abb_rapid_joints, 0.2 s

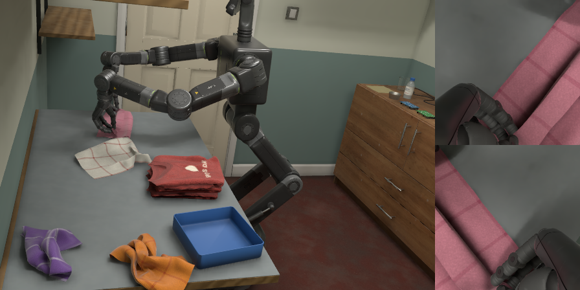R joints 74 23 -70 66 77 -84 30, 543 -101 37, -55 8 -83, 81 26 -52, 0, tips 14 38 123, 26 47 125, 3 52 125, -13 47 121, -28 49 109. L joints 69 16 -52 56 63 -94 8, 560 121 35, -55 6 -83, -75 42 52, 0, tips 16 -44 122, 20 -56 125, 4 -56 124, -12 -52 122, -28 -54 109. Torso joints 274. Base. Camera 636 1921 784, -26 -88 -40, -96 23 13
T_ROB_R: MoveAbsJ [74.3,23.1,-70.1,66.2,77.0,-83.6,29.6], vmax, fine, tool0;
T_ROB_R: g_MoveTo 0.0;
T_ROB_R: Set_thumb [13.5,38.0,123.0];
T_ROB_R: Set_index [25.9,46.7,124.5];
T_ROB_R: Set_middle [3.1,51.7,125.4];
T_ROB_R: Set_ring [-12.6,46.8,121.1];
T_ROB_R: Set_little [-27.8,48.5,109.0];
T_ROB_L: MoveAbsJ [68.6,15.9,-51.8,56.4,62.7,-93.5,8.1], vmax, fine, tool0;
T_ROB_L: g_MoveTo 0.0;
T_ROB_L: Set_thumb [15.8,-43.5,121.8];
T_ROB_L: Set_index [20.4,-56.2,124.7];
T_ROB_L: Set_middle [3.9,-55.6,124.5];
T_ROB_L: Set_ring [-12.3,-51.9,121.7];
T_ROB_L: Set_little [-27.8,-54.3,109.0];
Set_torso [273.6];
Set_base [0.0,0.0,0.0];

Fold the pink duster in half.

T_ROB_R: MoveAbsJ [74.4,21.4,-70.0,61.9,77.6,-83.7,27.2], vmax, fine, tool0;
T_ROB_R: Set_thumb [17.3,55.5,116.1];
T_ROB_R: Set_index [19.8,36.2,119.5];
T_ROB_R: Set_middle [4.2,46.0,122.5];
T_ROB_R: Set_ring [-12.6,47.3,121.1];
T_ROB_R: Set_little [-27.7,49.1,109.1];
T_ROB_L: MoveAbsJ [69.6,14.0,-52.0,51.3,62.9,-92.8,5.8], vmax, fine, tool0;
T_ROB_L: g_MoveTo 0.3;
T_ROB_L: Set_thumb [16.9,-56.5,116.2];
T_ROB_L: Set_index [20.4,-47.7,121.1];
T_ROB_L: Set_middle [4.4,-51.7,122.8];
T_ROB_L: Set_ring [-12.3,-51.8,121.7];
